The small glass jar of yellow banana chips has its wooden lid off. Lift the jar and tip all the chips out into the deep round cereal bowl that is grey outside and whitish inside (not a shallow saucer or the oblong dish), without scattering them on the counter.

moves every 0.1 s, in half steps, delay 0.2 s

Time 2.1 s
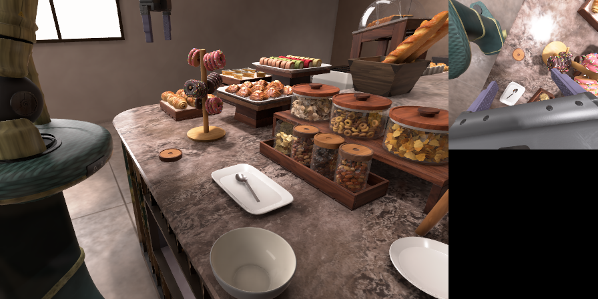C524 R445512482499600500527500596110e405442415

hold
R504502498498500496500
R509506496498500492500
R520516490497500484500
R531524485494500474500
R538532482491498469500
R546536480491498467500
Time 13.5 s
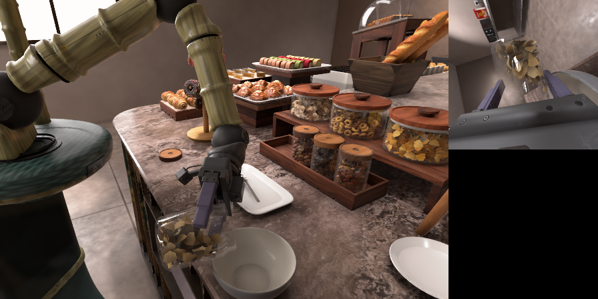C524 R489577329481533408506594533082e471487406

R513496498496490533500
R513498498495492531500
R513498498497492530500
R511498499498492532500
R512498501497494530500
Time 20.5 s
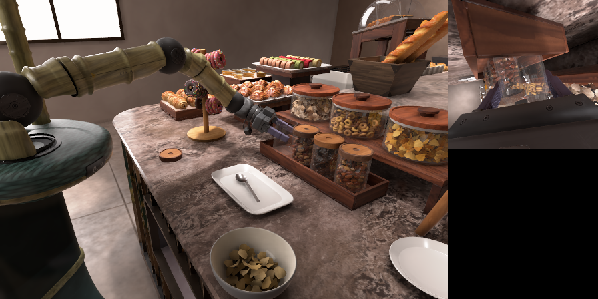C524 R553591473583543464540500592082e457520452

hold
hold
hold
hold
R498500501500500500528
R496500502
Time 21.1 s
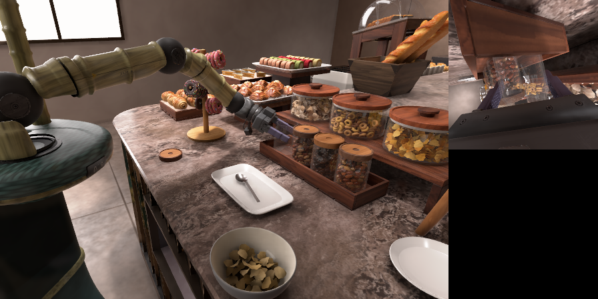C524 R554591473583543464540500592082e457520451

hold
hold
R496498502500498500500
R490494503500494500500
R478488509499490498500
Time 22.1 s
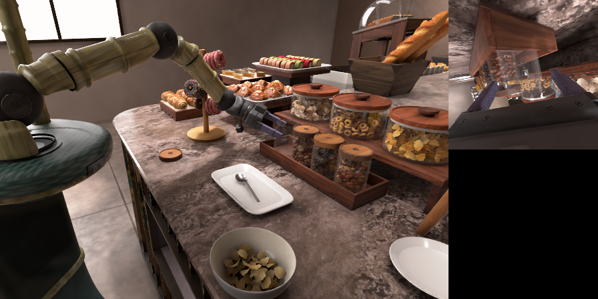C524 R546587476587542475528500596110e451507454

R438458492501472502500
R440462487498474501500
R449468491498478501500
R465480497500484500500e498460472
R480488501500490500500e505478478
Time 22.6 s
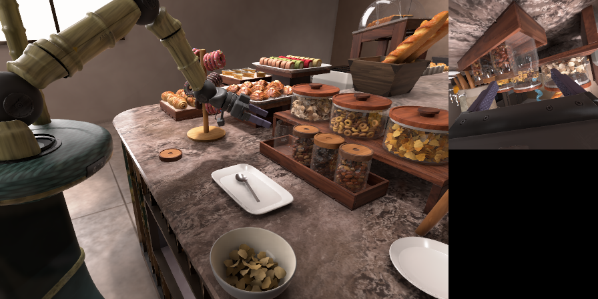C524 R531576473591542498503500600110e441485450

Re504492489
hold
hold
hold
hold
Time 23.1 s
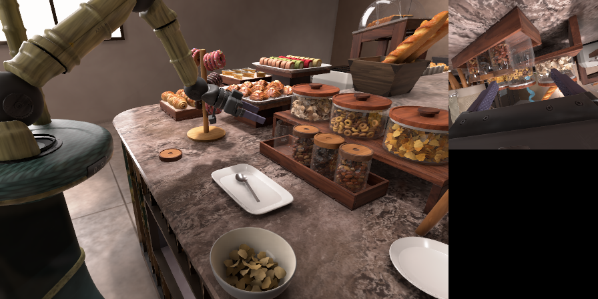C524 R526573474590542506494500600110e441479446

R503500496
R504500494
R506500490
R506500490
hold
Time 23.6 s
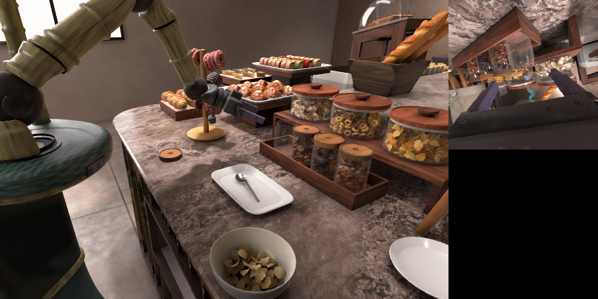C524 R526573473590542505494500600110e441480446

hold
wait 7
R498500501
hold
hold
hold
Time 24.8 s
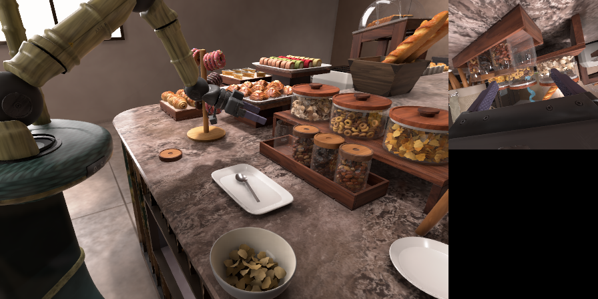C524 R527573472590542505494500600110e441480445

hold
hold
hold
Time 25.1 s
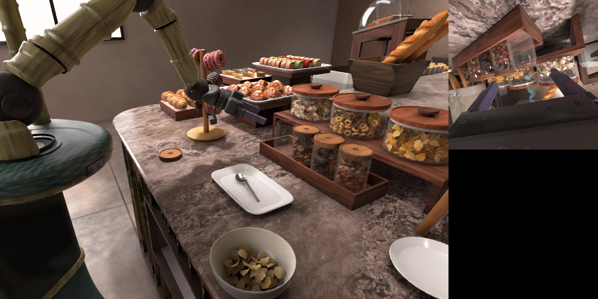C524 R527573472590542505494500600110e441480445

hold
hold
hold
hold
hold
hold
hold
hold
hold
hold
hold
hold
hold
hold
R500498500
done
